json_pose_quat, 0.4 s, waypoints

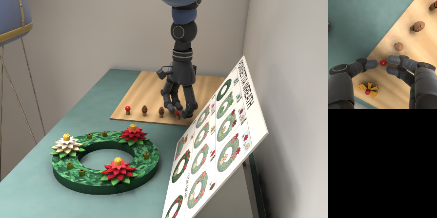R 764 -157 26, 0 0 -100, -57 82 0, 21, tips 0 -23 159, 15 21 160, -15 21 160. Base. Camera 798 -1172 476, -7 92 -40, 99 10 3
{"arm": {"position": [0.764, -0.157, 0.026], "rotation": [0.001, 0.297, -0.955, 0.001], "gripper": 0.021, "thumb": [0.000, -0.023, 0.159], "index": [0.015, 0.021, 0.160], "middle": [-0.015, 0.021, 0.160]}, "base": [0.000, 0.000, 0.000]}

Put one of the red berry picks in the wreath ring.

{"arm": {"position": [0.764, -0.157, 0.018], "rotation": [0.002, 0.302, -0.953, 0.003], "gripper": 0.022}}
